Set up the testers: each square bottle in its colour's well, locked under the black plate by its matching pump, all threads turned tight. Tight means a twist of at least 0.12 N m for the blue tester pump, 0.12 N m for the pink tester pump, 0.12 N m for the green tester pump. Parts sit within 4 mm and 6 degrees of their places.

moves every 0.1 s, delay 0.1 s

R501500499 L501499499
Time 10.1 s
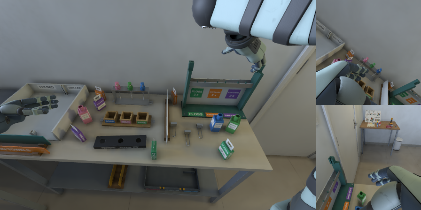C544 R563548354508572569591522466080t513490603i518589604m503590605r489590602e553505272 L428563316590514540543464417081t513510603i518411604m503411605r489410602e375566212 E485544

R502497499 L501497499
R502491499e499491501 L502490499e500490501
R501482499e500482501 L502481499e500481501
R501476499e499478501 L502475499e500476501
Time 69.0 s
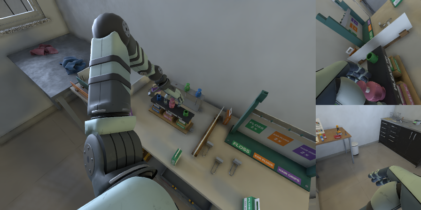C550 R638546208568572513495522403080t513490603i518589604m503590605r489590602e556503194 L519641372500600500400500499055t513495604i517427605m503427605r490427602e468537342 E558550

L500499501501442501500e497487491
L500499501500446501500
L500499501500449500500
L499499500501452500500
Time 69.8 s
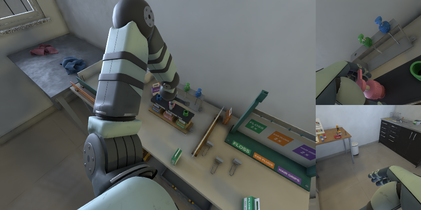C550 R638546209568572513495522403080t513490603i518589604m503590605r489590602e556503194 L519641373499600500491500400051t513492604i517429605m503428605r490428602e492529336 E558550

L498498498501461500500t500494500i500505500m500505500r500505500e537509493
L498498498501479500500t500496500i500505500m500505500r500505500
L498499499500493499500t500496500i500505500m500505500r500505500
Lt500497500i500505500m500505500r500505500
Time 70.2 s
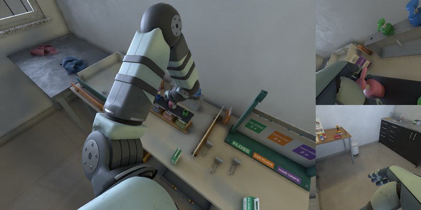C550 R638546208568572513495522403080t513490603i518589604m503590605r489590602e555503194 L519640373500600500527500404040t513487604i517435605m503434605r490434602e501531334 E558550

L499499500500500500500t500496500i500505500m500505500r500505500
Li500504500m500505500r500505500
L500500499t500496500i500504500m500505500r500505500
Lt500496500i501500500m500505500r500505500
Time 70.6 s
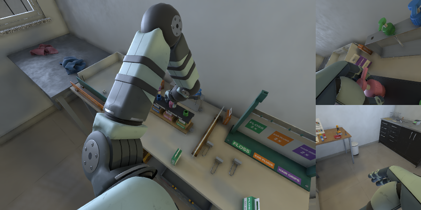C550 R638546209568572513495522403080t513490603i518589604m503590605r489590602e556503194 L519640373500600500527500404029t513482604i517440605m503441605r490440602e502531334 E558550

Lt500496500i500499500m500505500r500505500
Lt500499500i500501500m500501500r500505500
Lt500492498i500506499m500503498
Lt501484496i500511498m500505498
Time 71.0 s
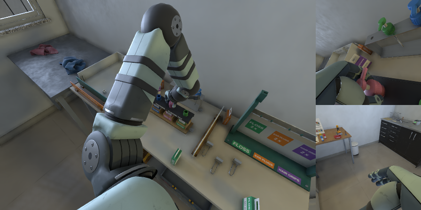C550 R638546209568572513495522403080t513490603i518589604m503590605r489590602e556503194 L519640373500600500527500404025t513480604i518441605m503442605r490447602e502531334 E558550

Lt501480494i500512497m500507497
Lt501486496i499508498m501505498
L499499499500501500500t501487497i499509498m501506498r500501500
L499499499500516500500
L500499499500536499500r500501500
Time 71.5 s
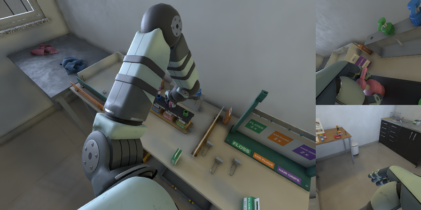C550 R638546209568572513495522403080t513490603i518589604m503590605r489590602e556503194 L519641373500600500524500403024t513479604i518442605m503442605r490447602e499531335 E558550

L499499498499545499500e463490505
L499500498500544499500e471491501
L500499498500543500500t500484496i500510498
L501499498500544500500t500482495i500511497m500507498
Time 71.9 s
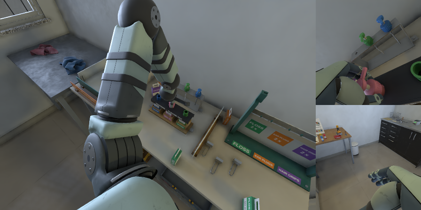C550 R638546208568572513495522403080t513490603i518589604m503590605r489590602e556503194 L519641373500600500470500405024t514479604i518442605m503443605r490448602e489528336 E558550

L501499498500547499500t501480494i500512497
L500499498500550499500t500487497i499509498m500506499
L500499498500555499500
L500499498500558499500m501506498
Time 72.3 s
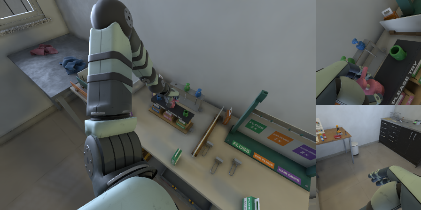C550 R638546209568572513495522403080t513490603i518589604m503590605r489590602e556503194 L519641373500600499412500453024t513479604i518442605m503443606r490448602e472532340 E558550

L500499498500559499500t500485496
L500499498500559500500t501482495i500511497m501507498
L499499498500559500500t501480494i500512497e519527514
L499499498500558500500m500507497
